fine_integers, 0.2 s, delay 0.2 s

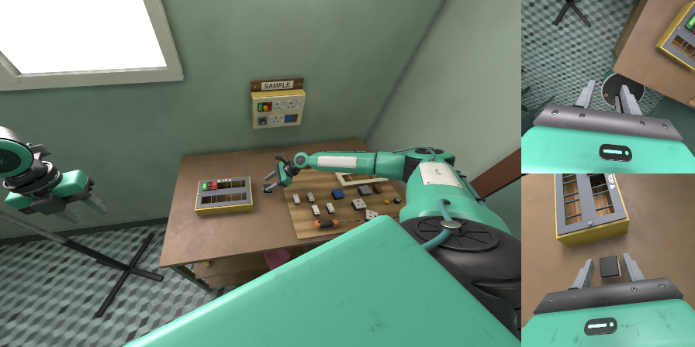R 578 -273 55, 26 66 -71, 93 -36 0, 56. L 497 277 317, 0 1 -100, -1 -100 -1, 48. Base. Head -24 49. Camera 127 -32 713, 60 -27 -75, -41 -91 0
57766,-27319,5518,-21137,-14459,-8764,5598,49683,27732,31669,-31350,99,49,4841,0,0,0,-4203,8483

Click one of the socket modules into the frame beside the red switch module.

57670,-27253,4709,-21137,-14458,-8765,5598,49676,27738,31668,-31358,99,46,4841,3,-1,-1,-4184,8492
